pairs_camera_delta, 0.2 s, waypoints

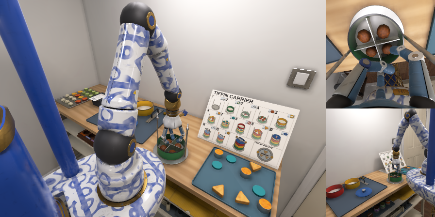R 44 153 828, 1 86 50, 20 49 -85, 40, tips 0 24 116, 27 16 147, -26 15 147. Base. Camera 648, 0 -87 -50

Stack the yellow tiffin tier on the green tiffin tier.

position x=+1 y=-1 z=+0 rotation rx=-0.2 ry=+0.0 rz=+0.1 thumb thumb_x=+0 thumb_y=+0 thumb_z=-1 index index_x=+0 index_y=+0 index_z=+0 middle middle_x=+0 middle_y=+0 middle_z=-1 | base forward=+0 left=+0 turn_left=+0.0
